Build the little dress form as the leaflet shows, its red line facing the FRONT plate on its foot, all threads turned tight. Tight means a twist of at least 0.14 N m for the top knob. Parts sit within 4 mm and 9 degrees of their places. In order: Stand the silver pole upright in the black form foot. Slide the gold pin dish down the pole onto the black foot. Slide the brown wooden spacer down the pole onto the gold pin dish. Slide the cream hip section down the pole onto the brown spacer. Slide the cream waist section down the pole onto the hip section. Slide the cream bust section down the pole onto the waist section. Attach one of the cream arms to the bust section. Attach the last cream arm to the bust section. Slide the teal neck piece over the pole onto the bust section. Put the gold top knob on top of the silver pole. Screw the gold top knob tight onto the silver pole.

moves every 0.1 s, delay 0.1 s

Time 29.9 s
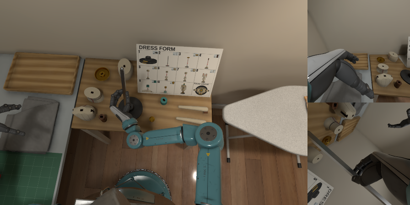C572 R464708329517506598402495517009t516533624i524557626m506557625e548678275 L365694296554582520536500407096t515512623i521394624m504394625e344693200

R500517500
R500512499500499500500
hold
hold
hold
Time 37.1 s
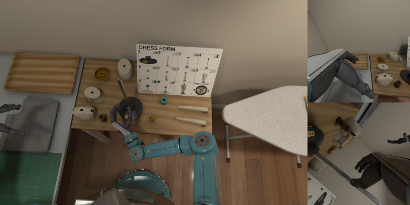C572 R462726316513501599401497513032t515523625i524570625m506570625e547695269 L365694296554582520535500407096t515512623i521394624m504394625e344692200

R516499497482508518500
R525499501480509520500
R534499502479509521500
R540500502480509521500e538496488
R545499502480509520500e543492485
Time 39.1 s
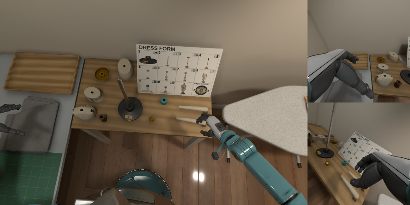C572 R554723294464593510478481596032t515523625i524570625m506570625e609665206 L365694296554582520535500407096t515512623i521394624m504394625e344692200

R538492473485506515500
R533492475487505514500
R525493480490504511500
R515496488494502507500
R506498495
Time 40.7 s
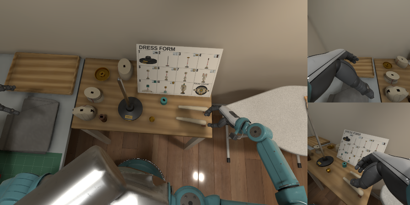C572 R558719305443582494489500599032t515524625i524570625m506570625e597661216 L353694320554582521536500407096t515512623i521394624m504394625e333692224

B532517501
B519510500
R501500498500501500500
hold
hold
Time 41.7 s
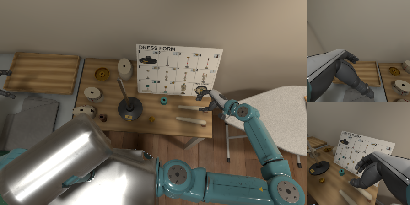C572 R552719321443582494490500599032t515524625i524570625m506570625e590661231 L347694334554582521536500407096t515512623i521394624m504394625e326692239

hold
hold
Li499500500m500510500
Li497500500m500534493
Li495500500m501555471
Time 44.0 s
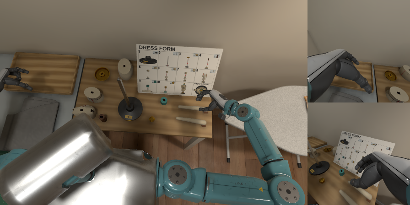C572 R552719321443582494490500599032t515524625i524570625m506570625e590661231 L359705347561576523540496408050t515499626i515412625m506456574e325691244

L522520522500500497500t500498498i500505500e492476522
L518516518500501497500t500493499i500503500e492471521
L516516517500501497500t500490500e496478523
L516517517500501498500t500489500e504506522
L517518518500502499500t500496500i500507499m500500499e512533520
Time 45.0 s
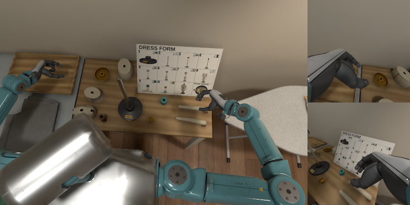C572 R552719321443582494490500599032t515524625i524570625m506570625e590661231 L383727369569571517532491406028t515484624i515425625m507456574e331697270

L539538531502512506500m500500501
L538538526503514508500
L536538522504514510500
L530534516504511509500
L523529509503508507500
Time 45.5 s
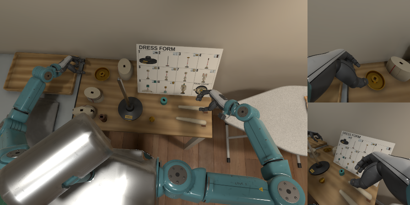C572 R552719321443582494490500599032t515524625i524570625m506570625e590661231 L403747383563578504510497401028t515483624i515423625m506457574e351709289

L517523504502504504500
L513518501
L507510500
L502503500
hold
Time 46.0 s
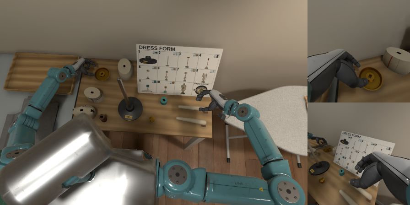C572 R552719321443582494490500599032t515524625i524570625m506570625e590661231 L411758386557582501502500400028t515483624i515423625m506456574e359713293

hold
L506509500
L512517500
L514520500
L513518501t500496500i500502500
L511517501t500491500i500508500
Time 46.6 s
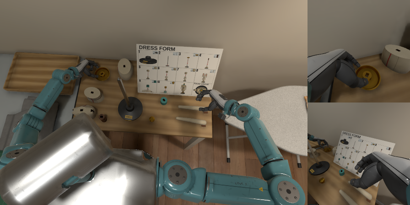C572 R552719321443582494490500599032t515524625i524570625m506570625e590661231 L415764386558582501503500400028t515483624i515423625m506456574e363715293

L510515500t500488500i500512500
L507509500t499493500i500509500
Lt500497499i501502499m500500499
Lt500494498i501504498m500500497
Li501505498
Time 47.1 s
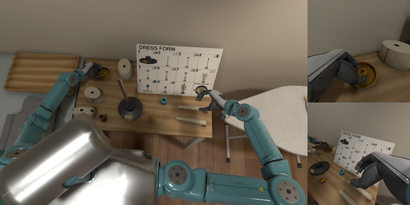C572 R552719321443582494490500599032t515524625i524570625m506570625e590661231 L419769386558582502503500400016t515475625i515431625m506457574e367717294

Lt501490498i501510498m500500497
Lt501490498i501511498m500500497
Lt501489498i501511498m500500497
L500495500t501488497i501512497m500500497
L500485500t501487497m500500497
L500473499500501500500m500500497
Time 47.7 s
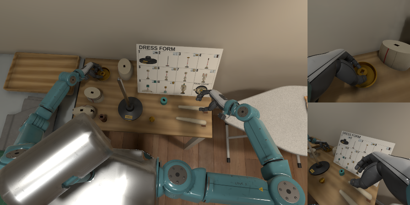C572 R552719321443582494490500599032t515524625i524570625m506570625e590661231 L419769386557582502503500400014t516473624i515432625m506456569e367717294

L501463498500503500500
L504456496500506500500m500500497
L506451494500508500500
L507449491500509500500
L508448490500509500500m500499498
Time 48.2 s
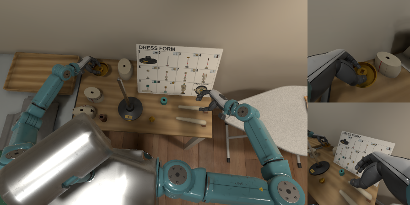C572 R552719321443582494490500599032t515524625i524570625m506570625e590661231 L421750384557582498495500400014t516473624i515432625m506456564e361712295

L509449489499509500500e488481510
L510449488499509500500
L511450487500509500500
L512450486500509499500
L513450484500509499500
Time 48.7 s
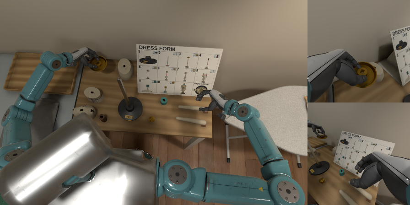C572 R552719321443582494490500599032t515524625i524570625m506570625e590661231 L426723378556582489480500402014t516473624i515432625m506455562e356703300

L514451483500508500500
L515453482499508500500
L516453482499509500500
L517453481500509500500
L519454479500509499500
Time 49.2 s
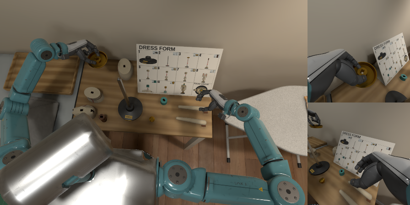C572 R552719321443582494490500599032t515524625i524570625m506570625e590661231 L433698368553582480465500406014t516473624i515432625m506455562e357694307

L520456478500509499500
L521458477500509500500
L522459475500510500500
L524460474499510500500
L526463473499510500500
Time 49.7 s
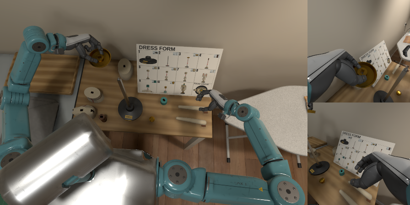C572 R552719321443582494490500599032t515524625i524570625m506570625e590661231 L443675356549582472450500413014t516473624i515432625m506455562e363683315

L528466471500511500500
L530473468500512500500
L532481466500513500500
L530494470499513499500
L523508478499511499500
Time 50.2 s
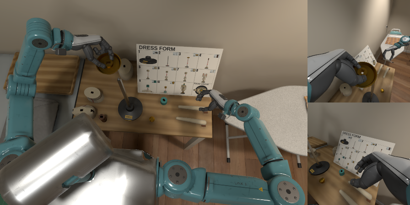C572 R552719321443582494490500599032t515524625i524570625m506570625e590661231 L458659340542582462433500425014t516473624i515432625m506455562e375674322

L513517487500507500500
L505520494500503500500
L501516498
L500509500
L500502501
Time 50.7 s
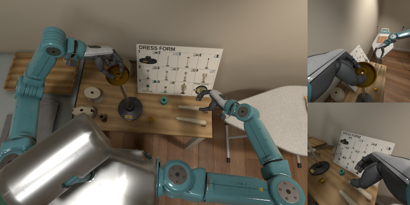C572 R552719321443582494490500599032t515524625i524570625m506570625e590661231 L464666333538582457425499433014t516473624i515432625m506455562e379679322

hold
hold
hold
L499502500501500499500
L498504500
L497505500501500499500
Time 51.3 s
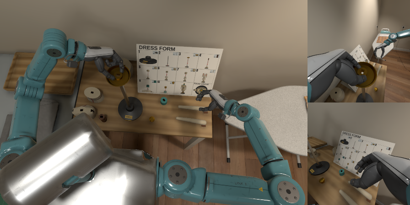C572 R552719321443582494490500599032t515524625i524570625m506570625e590661231 L464667333539582458426500433014t516473624i515432625m506455562e378680322

L497505500
L499505500
L500505500
L500506500
L499506500
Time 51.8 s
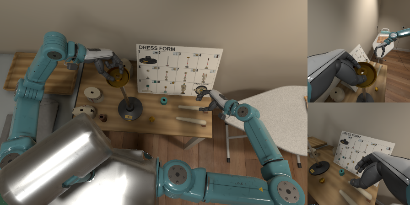C572 R552719321443582494490500599032t515524625i524570625m506570625e590661231 L463670333539582458426501433014t516473624i515432625m506455562e377682321

L500505500
L500505500
L500506500
L500506500501500500500
L500505500
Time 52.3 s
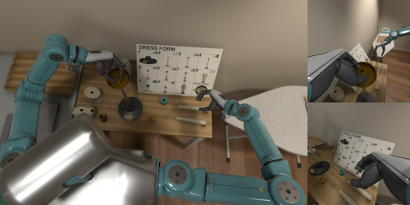C572 R552719321443582494490500599032t515524625i524570625m506570625e590661231 L463673333539582458426501433014t516473624i515432625m506455562e376684320

L500505500
hold
hold
hold
L500511500
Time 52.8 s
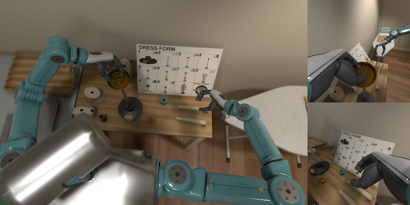C572 R552719321443582494490500599032t515524625i524570625m506570625e590661231 L463675333539582459426502433014t516473624i515432625m506455562e375686319

L500523500
L500535501
L500542501
L500547500
L500548499
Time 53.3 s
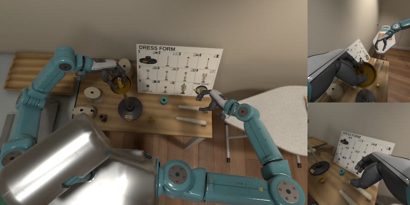C572 R552719321443582494490500599032t515524625i524570625m506570625e590661231 L463691333539582459425502433014t516473624i515432625m506455562e373694315

L499548500
L499547500
L500548500500500500500
L500547500
L500548500
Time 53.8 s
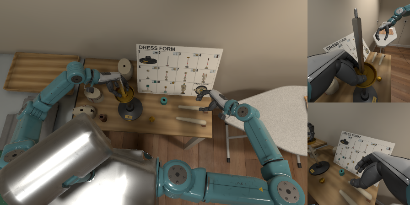C572 R552719321443582494490500599032t515524625i524570625m506570625e590661231 L463716333539582458425502434014t516473624i515432625m506455562e369707305

L500547501
L500547500
L500547500
L500547500
L500544500t500488497
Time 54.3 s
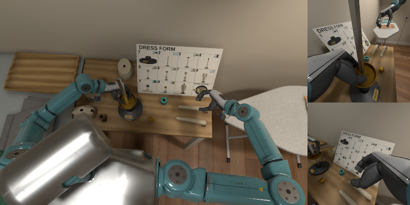C572 R552719321443582494490500599032t515524625i524570625m506570625e590661231 L463741333539582458425502434014t516473624i515432625m506455562e369716296

L500536500
L499527500
L500520500
L500515500
L500508500
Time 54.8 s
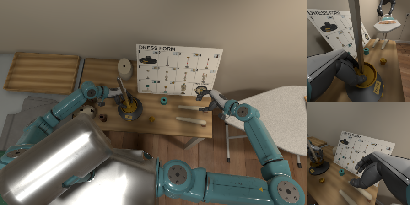C572 R552719321443582494490500599032t515524625i524570625m506570625e590661231 L463757333539582459425502434014t515473624i515432625m506455562e371720292

hold
hold
hold
L500500500
Lt500494499i501506499
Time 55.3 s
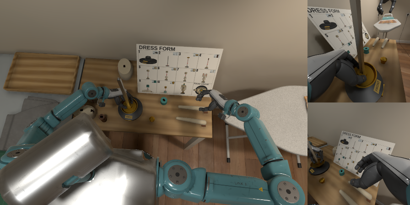C572 R552719321443582494490500599032t515524625i524570625m506570625e590661231 L463758333539582459425502433014t515473624i515432625m506455562e371721291

Lt501500500i500501500
Lt500501500i500499500
Lt500502500i500498500
Lt500502500i500498500
Lt500503500i500497500
Lt500508500i500493500m500501504
Li500495500m500501506
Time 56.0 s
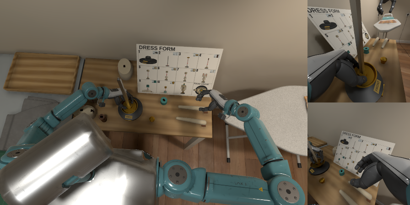C572 R552719321443582494490500599032t515524625i524570625m506570625e590661231 L463758333539582459425502433019t515476624i515429625m506455562e371721291

hold
Lm500500506
Li500499500m500500506
Lm500500505
Lm500500503
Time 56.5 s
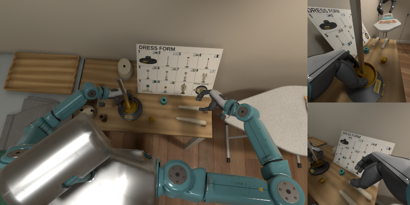C572 R552719321443582494490500599032t515524625i524570625m506570625e590661231 L463758333539582459425502433028t515483624i515424625m506457571e371721291

hold
hold
L500499501
L497496503
L493490508
L488483512
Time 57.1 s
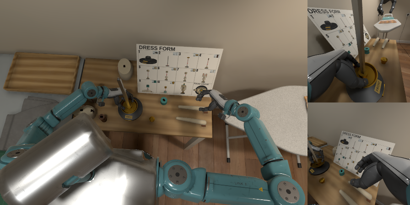C572 R552719321443582494490500599032t515524625i524570625m506570625e590661231 L462757334539582459425502433028t515483624i515423625m506457574e371721291

L485479515
L484476517
L483476518
L482477516t500503500i500498500
L479478513500498500500
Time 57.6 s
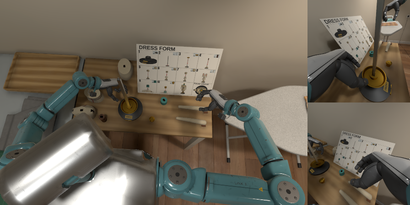C572 R552719321443582494490500599032t515524625i524570625m506570625e590661231 L454746342539582459425502433028t515483624i515423625m506457574e367715296

L472483502500496500500e476489495
L461491488499494500500t500501500
L454500476499493500500
L452505470499493500500
L455507467499493500500
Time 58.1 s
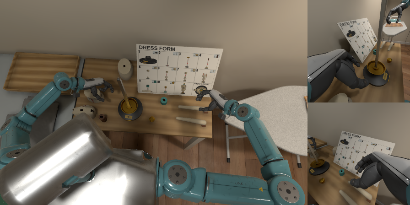C572 R552719321443582494490500599032t515524625i524570625m506570625e590661231 L436740338543582462432502427032t515486624i515421625m506457574e352711289

L459509467499494500500
L468512471499494500500
L480515477499494501500
L493516484499496501500
L503516490
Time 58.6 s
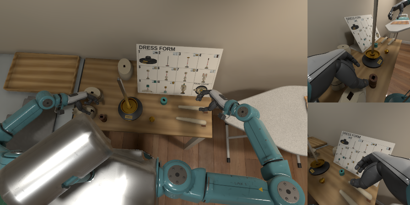C572 R552719321443582494490500599032t515524625i524570625m506570625e590661231 L420746324546582467441500419032t515486624i515421625m506457574e334702269

L506513494
L504507498
L501502500500500500500
hold
hold
L505508496t500498500i500502500
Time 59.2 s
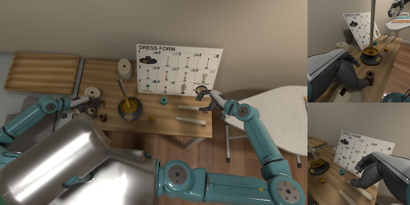C572 R552719321443582494490500599032t515524625i524570625m506570625e590661231 L421750322547582467442500419032t515486624i515421625m506457574e334704267

L510517493t500493500i501507500m500500499
L512520491t500498500i500502500m500500501
L510518492t500493499i501506499m500500499
L509517493t500499500i500501500m500500501
L508515495t500493500i500507500
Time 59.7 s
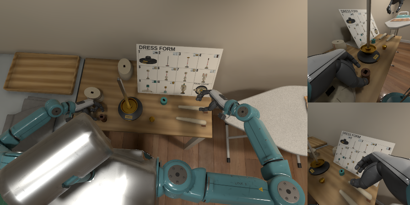C572 R552719321443582494490500599032t515524625i524570625m506570625e590661231 L425758319547582466441500419026t515482624i515426625m506457574e337708266

L506509496t500490501i500510501
Lt500489500i500511500
Lt500498500i500502500
Lt500493498i501507498m500500498
Lt501487496i502513496m500500497
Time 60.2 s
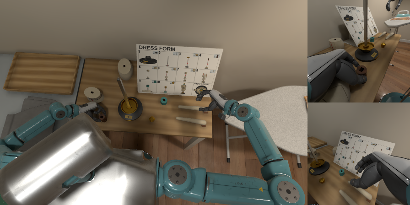C572 R552719321443582494490500599032t515524625i524570625m506570625e590661231 L428762317547582467441500419015t515474625i515433626m506457574e339711265

Lt501485495i502514495
Lt501483495i502517495m500500497
L500494500m500500497
L500484501i502516496m500500497
L502473503m500500497
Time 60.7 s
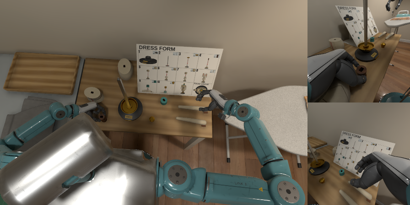C572 R552719321443582494490500599032t515524625i524570625m506570625e590661231 L428761317547582466441500419014t515473624i515434625m507456570e339711265

L506464505
L510457508m500500497
L512451511500501500500
L512448512t502484496m500500497
L510447511500501499500
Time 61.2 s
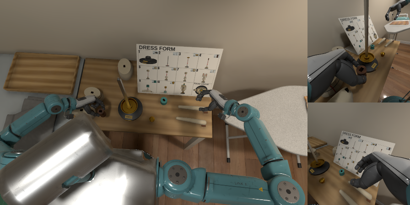C572 R552719321443582494490500599032t515524625i524570625m506570625e590661231 L431742320546582467441500419014t515473624i515434625m507456566e338707271

L508447510
L507446509500502500500m500499498
L507446508
L507446506
L507445505499501499500
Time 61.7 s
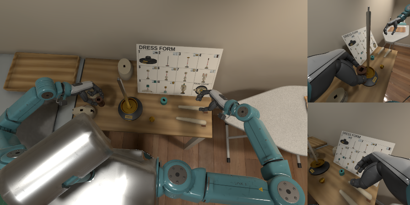C572 R552719321443582494490500599032t515524625i524570625m506570625e590661231 L435714325545582466439500420014t515474624i515434625m507456563e342702286

L506445504
L507446503500501500500
L509446502500501500500
L511446501500502500500
L513447501
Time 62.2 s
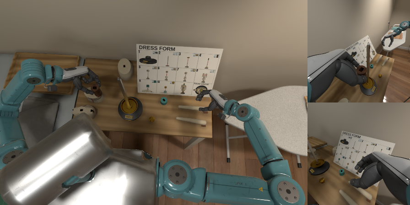C572 R552719321443582494490500599032t515524625i524570625m506570625e590661231 L439685327545582465438500421014t515474624i515434625m507455563e349691303

L517448502
L522450503500501499500
L529456505500502499500
L536464508
L538478511500501500500
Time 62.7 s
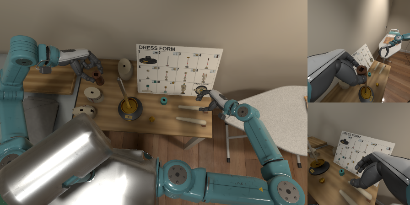C572 R552719321443582494490500599032t515524625i524570625m506570625e590661231 L449658328544582463436500423014t515474624i515434625m507455563e364673318

L534495511
L523509509
L510517504
L502516501
L500509500
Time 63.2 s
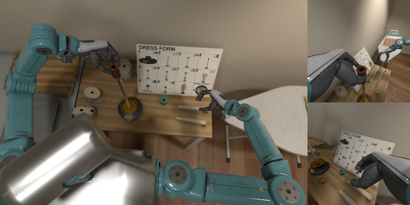C572 R552719321443582494490500599032t515524625i524570625m506570625e590661231 L464657333544582463435500424014t515474624i515434625m507455563e376669323

hold
hold
hold
hold
L499502500
L499504500500500499500
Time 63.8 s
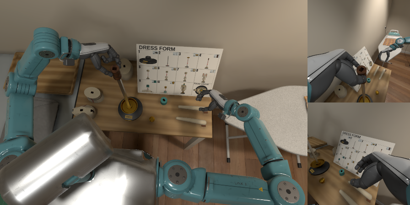C572 R552719321443582494490500599032t515524625i524570625m506570625e590661231 L464659333544582463435500424014t515474624i515434625m507455563e375671322

L499506500
L500506500500499499500
L500506500500499499500
L500506500
L500506500
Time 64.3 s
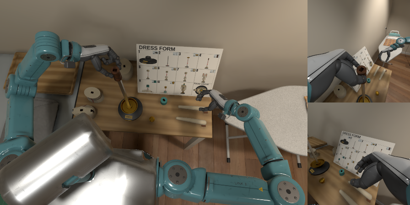C572 R552719321443582494490500599032t515524625i524570625m506570625e590661231 L464662333546581463436501423014t515474624i515434625m507455563e374674321

L500505500
L500505500
L500506500
L500506500
L500506500
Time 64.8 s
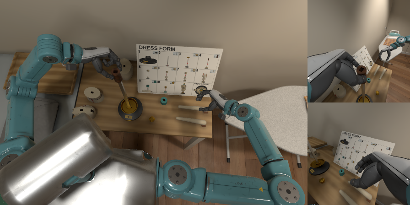C572 R552719321443582494490500599032t515524625i524570625m506570625e590661231 L464665333546581463436501423014t515474624i515434625m507455563e373676321

L500506500
L500505500
L500503500
hold
hold
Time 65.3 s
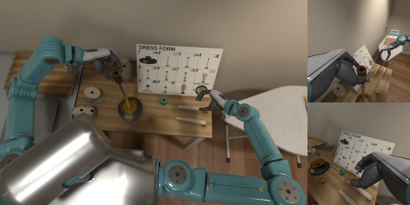C572 R552719321443582494490500599032t515524625i524570625m506570625e590661231 L464667333546581463436501423014t515474624i515434625m507455563e373678320

hold
L500510500
L500522500
L500534500
L500540500500501500500
L500544500
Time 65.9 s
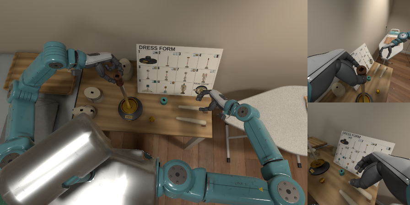C572 R552719321443582494490500599032t515524625i524570625m506570625e590661231 L464675333546581463436501423014t515474624i515434625m507455563e371683318

L500545500
L500546501
L500546501
L500546500
L500546500
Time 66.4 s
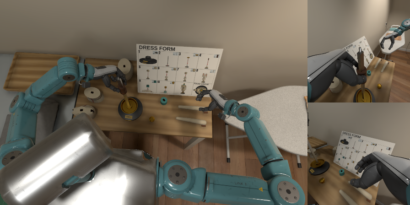C572 R552719321443582494490500599032t515524625i524570625m506570625e590661231 L464699333545581463435501424014t515474624i515434625m507455563e366697310

L499546500
L500546500500501500500
L500546500
L500545500
L500544500
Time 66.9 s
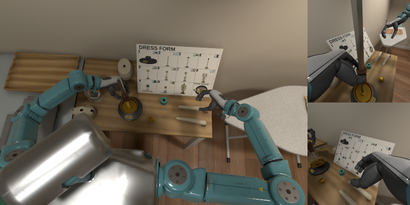C572 R552719321443582494490500599032t515524625i524570625m506570625e590661231 L464723333545581462435501424014t515474624i515434625m507455563e364708301

L500542500
L500534500
L500525500
L500518500
L500514500
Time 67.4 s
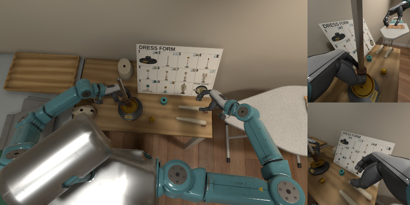C572 R552719321443582494490500599032t515524625i524570625m506570625e590661231 L464743333545581462435501424014t515473624i515434625m507455563e365715295

L500508500
hold
hold
hold
R494495508500498498500t500495500i500505500m500505500 Lt500492498i501509498
